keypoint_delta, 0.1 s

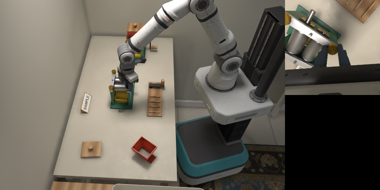R -74 997 867, 1 100 0, 60 -1 -80, 22. Base. Camera 1142, 0 77 63, 100 1 0

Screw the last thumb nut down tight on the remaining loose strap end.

R499500500499500512500501489
